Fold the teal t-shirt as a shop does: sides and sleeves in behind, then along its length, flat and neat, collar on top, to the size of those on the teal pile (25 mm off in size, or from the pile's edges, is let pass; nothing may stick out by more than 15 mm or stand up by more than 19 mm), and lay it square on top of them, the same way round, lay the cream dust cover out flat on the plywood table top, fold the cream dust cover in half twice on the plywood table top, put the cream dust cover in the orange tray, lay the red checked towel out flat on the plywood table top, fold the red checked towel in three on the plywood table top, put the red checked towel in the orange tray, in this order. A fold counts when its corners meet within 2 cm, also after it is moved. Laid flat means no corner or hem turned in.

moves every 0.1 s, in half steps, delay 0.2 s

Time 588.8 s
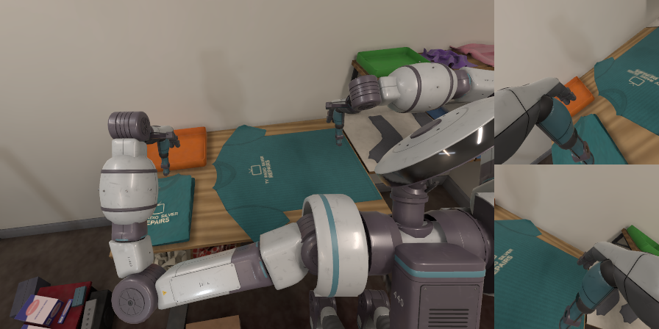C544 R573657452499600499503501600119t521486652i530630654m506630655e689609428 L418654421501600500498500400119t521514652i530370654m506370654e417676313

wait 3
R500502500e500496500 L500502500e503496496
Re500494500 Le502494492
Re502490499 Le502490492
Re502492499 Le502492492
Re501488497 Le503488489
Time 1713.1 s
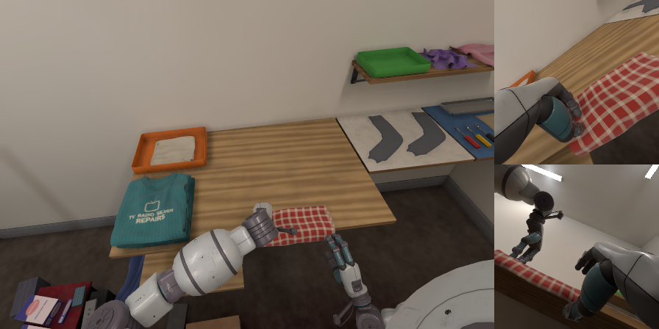C544 R559724365469508595497400508084t521505653i530610655m506610654e683709285 L500715382500600506504506400015t521460653i530425654m506424654e404678290

R497500520
R497500520
R498500522
R497500523
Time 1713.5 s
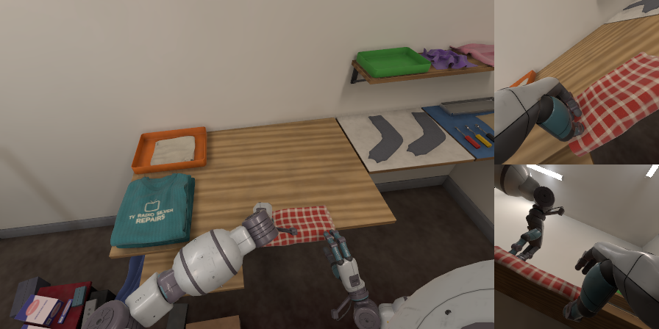C544 R559724369469509595497400508084t521505653i530610655m506610654e682709286 L501715382500600506504506400014t521459654i530425654m506424654e404678290

R498500524
R498502524
R499502526
R497500527e494498517 Lt500501499
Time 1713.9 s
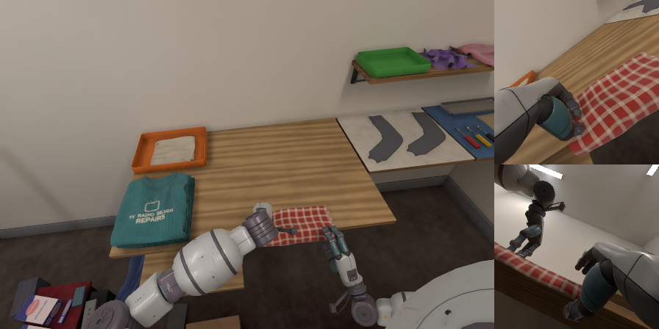C544 R558724374469508595497400508084t521505653i530610655m506610654e681710288 L501715382500600506504506400014t521459654i530425654m506424654e404678290

R497500527
R498500524
R497500520
R497498515 L500504500
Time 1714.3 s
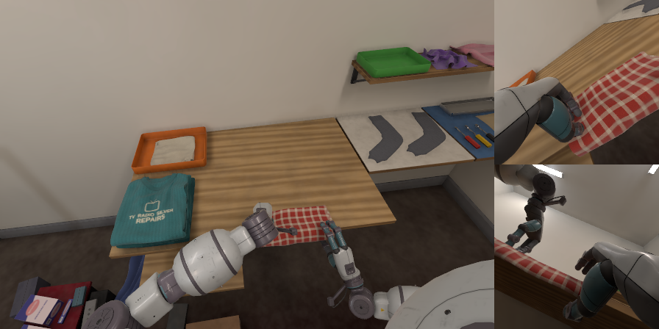C544 R558724379469509595497400508084t521505653i530610655m506610654e679710291 L500715382500600506504506400015t521460653i530425654m506425654e404678290

R497498511 Lt501495499i500504499m500502499
R498494505 Lt501489498i500507498m500504499
R500488500 Lt501486496i500509497m500505498
R501484497
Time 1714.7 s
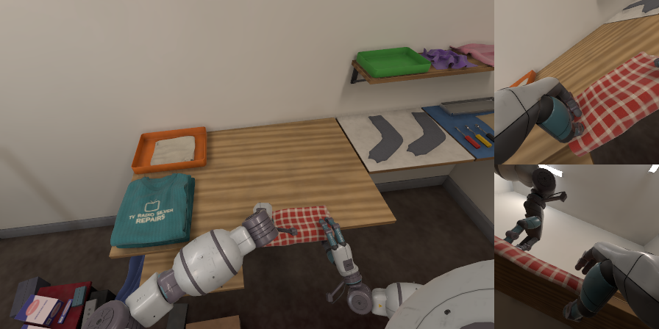C544 R557723382469509595497400508084t521505653i530610655m506610654e679710292 L500715382500600506504506400009t522456652i530428654m506426654e404679290

R502482495 Lt500497499i500502500m500502500
R501484490 Lt500502501i500499501m500500501
R503486485 Lt500504502i500498501
R502490483
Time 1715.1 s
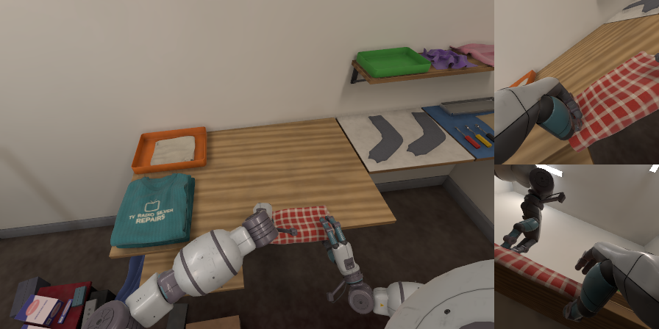C544 R557720381469509595497400508084t521505653i530610655m506610654e680709292 L500715382500600506504506400000t522450650i530432653m506429653e404679290

R504490482 Lt499504501i500498501
R502488483
R503486485 Li500499501
R502484487 Lt500503501
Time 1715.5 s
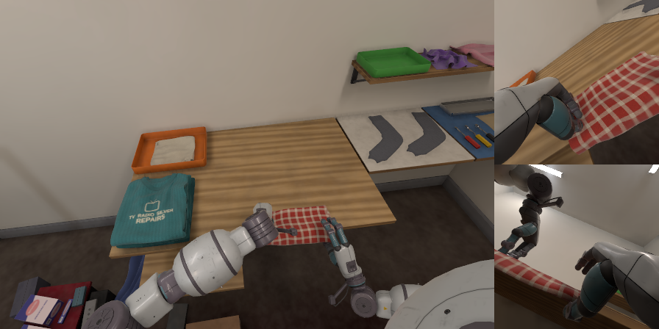C544 R558717377469509595497400508084t521505653i530610655m506610654e682708290 L501715382500600506504506400004t522453652i530429654m506429654e404679290

R500482488 Li500499500
R500482491e507490505
R500486496 Lt500503501
R499488498
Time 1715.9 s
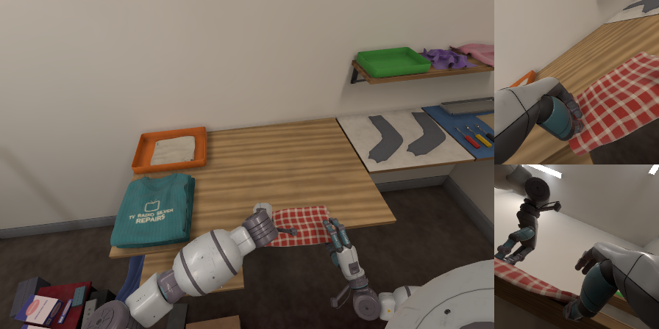C544 R558714374469509595497400508084t521505653i530610655m506610654e683707289 L500715382500600506504506400005t522454652i530429654m506429654e404679290

R500492500
hold
hold
hold
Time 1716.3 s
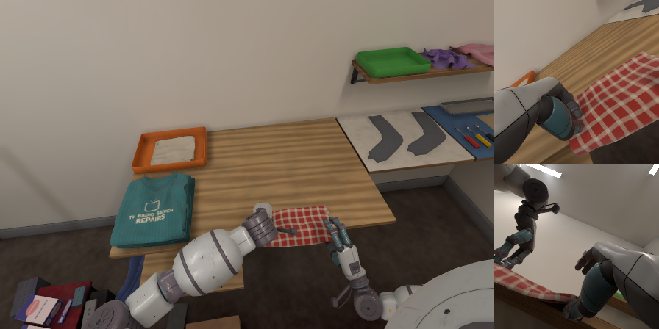C544 R558712374469509595497400508084t521505653i530610655m506610654e684706290 L500715382500600506504506400006t522454652i530429654m506429654e404679290

R500502500t501503500i500498500m500497500
R500504500t501505500i500497500m500495500
Ri500497500m500495500
R500504500t500505500i500497500m500495500
R500504500t500504500i500496500m500495500 Lm500499501
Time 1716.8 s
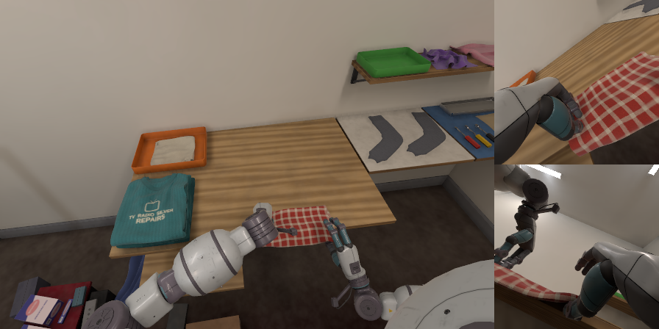C544 R558713374469509595497400508077t522509653i530608655m506606654e684706290 L500715382500600506504506400006t522454652i530429654m506429654e404679290

R500506500t500504500m500495500
Rt500504500i500496500m500495500
R500504500t500504500i500496500m500495500
R500504500t500504500i500496500m500495500
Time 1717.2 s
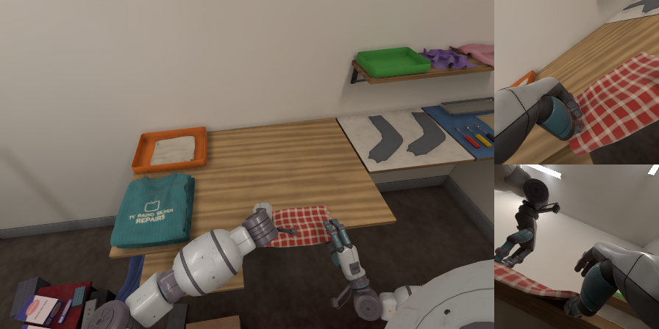C544 R558713374469509595497400508067t522514653i530604655m506600654e684706290 L500715382500600506504506400006t522455652i530428654m506428654e404679290

R500506500t500504500i500496500m500495500
Rt499504500i500495500m500495500
R500504500t499504500i500495500m500495500
R500504500t500504500i500495500m500495500
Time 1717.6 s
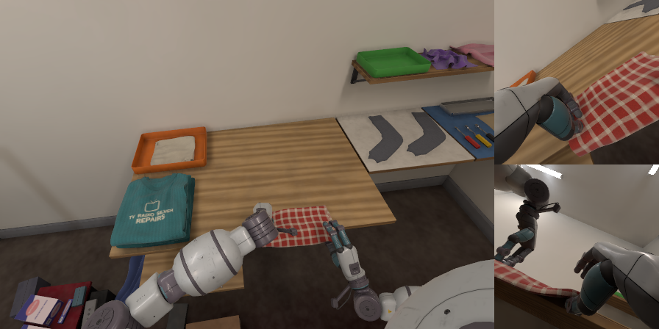C544 R558714374469509595497400508057t522518653i530599655m506594654e683706290 L500715382500600506504506400006t522455652i530428654m506429654e404679290

R498504501t500504500i500494500m500495500
R498504501t500504500i500494500m500495500
R500504500t500504500i500494500m500495500
R500504500t500504500i500494500m500495500
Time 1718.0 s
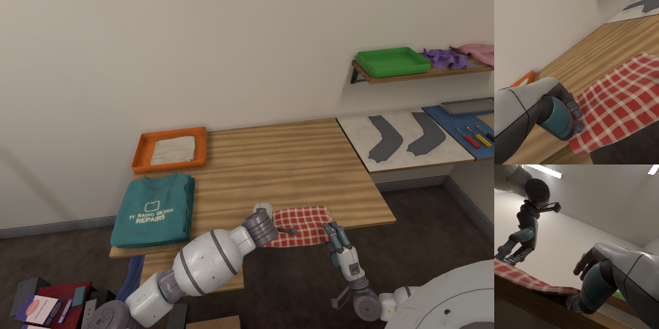C544 R558715374469509595497400508046t521523653i530591655m506587654e683707290 L500715382500600506504506400006t522455652i530428654m506428654e404679290

R500504500t500505500i500494500m500495500
R500504500t500505500i500494500m500495500
R500504500t500505500i500494500m500495500
R500504500t500505500i500493500m500495500
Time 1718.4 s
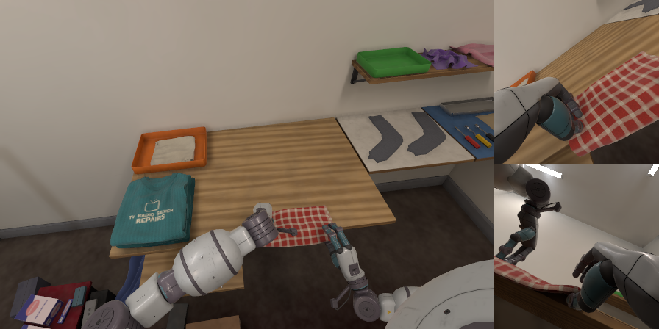C544 R558716374469509595497400508034t522528653i530584655m506581654e683707289 L500715382500600506504506400006t522455652i530428654m506429654e404679290

R500506500t500505500i500493500m500495500
Rt500505500i500493500m500495500
R500504500t500505500i500493500m500495500
R500504500t500506500i500493500m500495500
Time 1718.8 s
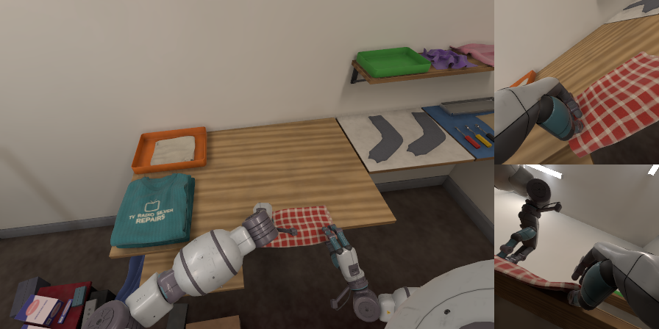C544 R558717374469509595497400508021t522534654i530576655m506575655e683707289 L500715382500600506504506400006t522455652i530428654m506429654e404679290

R500506500t500506500i500493500m500495500
Rt500506500i500493499m500495500
R498504501t499506500i500492499m500495500
Rt499506500i500493499m500495500
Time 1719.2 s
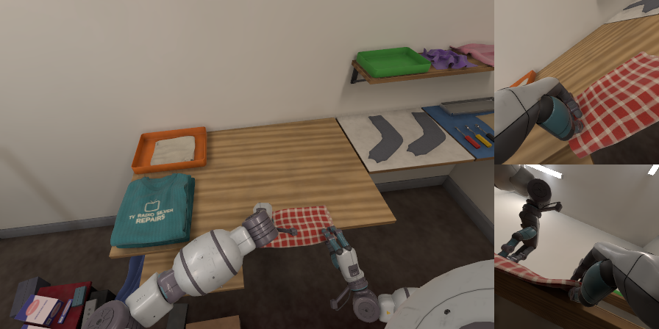C544 R558717374469509595497400508007t522540654i530567655m506569655e683707289 L500715382500600506504506400006t522455652i530428654m506429654e404679290

Rt500506500m500495500
Rt500507499m500494499
Rt500505499m500498499
Rt501519494i499487495m500494497
